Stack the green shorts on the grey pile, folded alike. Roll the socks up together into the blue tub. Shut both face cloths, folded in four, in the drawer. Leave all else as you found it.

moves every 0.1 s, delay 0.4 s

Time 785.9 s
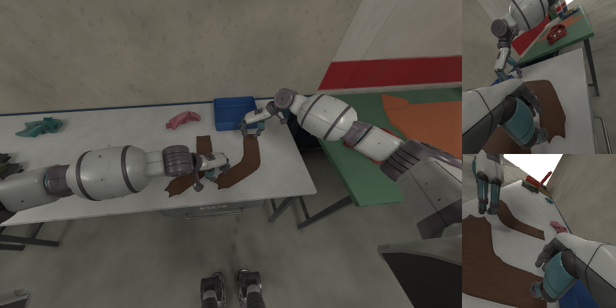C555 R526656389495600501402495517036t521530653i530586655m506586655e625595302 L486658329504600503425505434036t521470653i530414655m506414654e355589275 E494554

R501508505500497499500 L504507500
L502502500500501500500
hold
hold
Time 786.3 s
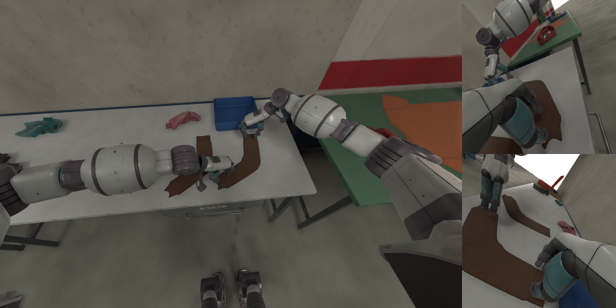C555 R527663395498600500400498504036t521530653i530586655m506586655e618598307 L490665330502600502418503443036t521470653i530414655m506414654e359589280 E494554

R500501500 L499501500
R500505500 L500505500
R500509500 L500508500
R500508500 L500507500
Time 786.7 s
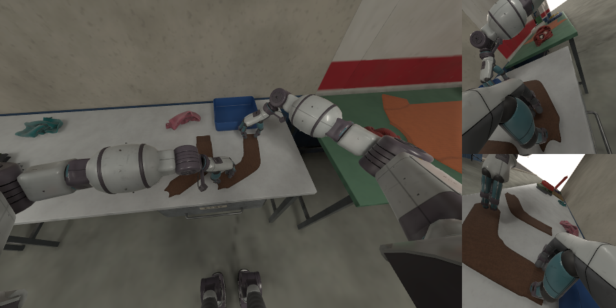C555 R527665396498600500400498501036t521530653i530586655m506586655e616598308 L491666330502600501417502445036t521470653i530414655m506414654e360589282 E494554

R500504500 L500504501
R500502500 L500503500
R500503500 L500503500
R500503500 L500503500
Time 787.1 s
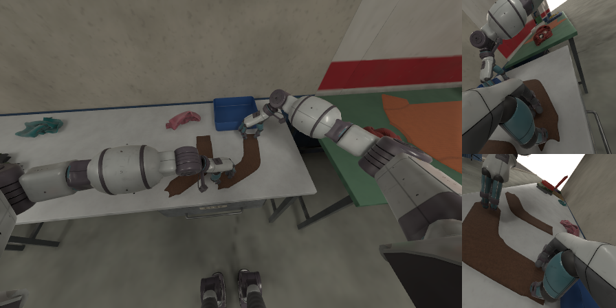C555 R527667396498600500400498501036t521530653i530586655m506586655e615599308 L491668330502600501417502445036t521470653i530414655m506414654e360590281 E494554

R499503500 L500503500
R499503500 L500503500
R500503500 L500503500
L500503500
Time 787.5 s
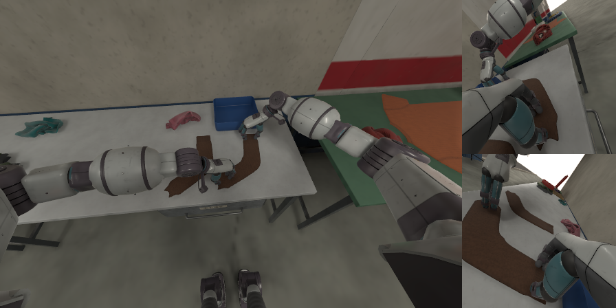C555 R527669396498600500400498501036t521530653i530586655m506586655e615600308 L491670330502600501417502445036t521470653i530414655m506414654e360591281 E494554

R500503500 L500504500
L500503500
hold
hold
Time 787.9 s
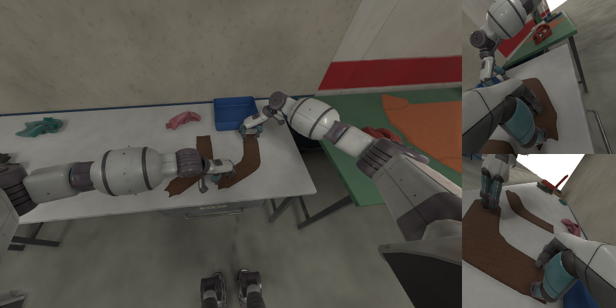C555 R527669396499600500400499501036t521530653i530586655m506586655e615600308 L491671330502600501417502445036t521470653i530414655m506414654e361591282 E494554

hold
Rm499500499 Lt501501500
L500502500
hold
Ri500500499
hold
Rm501500501 Lt502501501
Ri500500501 Li500500499
Rt500503500m501498501 L500502501t501499501i500503500m500502501
Rt500505500i500497500m500495500 L501502501t500495500i500505500m500504500
Ri500494500m500495500 L502503501t500494500i500504500m500505500
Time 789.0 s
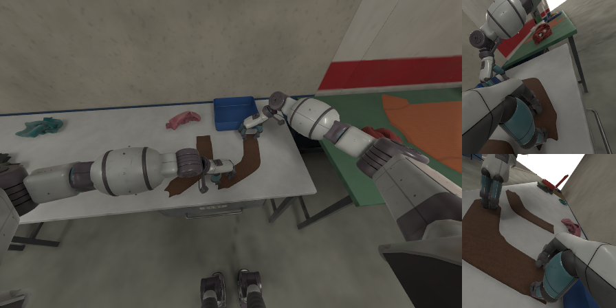C555 R527669396499600500400499501036t521530653i530586654m506586654e615600308 L491671330502600501417502445036t521470653i530414655m506414654e361591282 E494554

Rt500505500m500494500 L502503502t500494500i500505500m500505500
Rt500504500i500495500m500495500 L502502502t500495500i500505500m500505500
R500503500t500504500i500494500m500495500 L503502502t500495500i500505500m500505500
Rt500504500i500495500m500495500 L503503502t500494500i500505500m500505500
Rt500504500i500495500m500495500 L503503502t500494500i500505500m500505500
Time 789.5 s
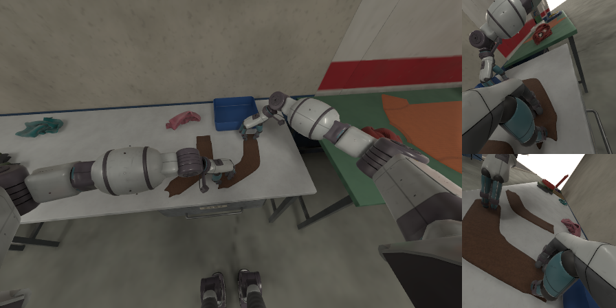C555 R527669396499600500400499501027t521534653i530582655m506581655e615600308 L491671330501600501417502445028t521467654i530418654m506418654e361592282 E494554

Rt500505500i500494500m500495500 L503502502t501494500i500505500m500505500
Rt500505500i500494500m500495500 L503503502t501494500i500506500m500505500
Rt501505500i500494500m500495500 L502503502t501494500i500506500m500505500
Rt501505500i500494500m500495500 L502502502t500494500i500506500m500505500
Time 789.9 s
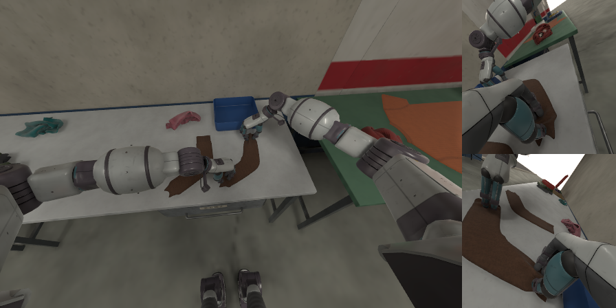C555 R527669396498600500400498501017t521538653i530576655m506575655e615600308 L492671331501600501417502445016t521461654i530424655m506424655e362592283 E494554

Rt500505500i500494500m500495500 L502503502t500494500i500506500m500505500
Rt500505500i500493499m500495500 L503503503t500494500i500507500m500505500
Rt500505500i500494499m500495500 Lt500496499i500507499m500506500
Rt500507500m500496500 L501503502t500497499m500506500
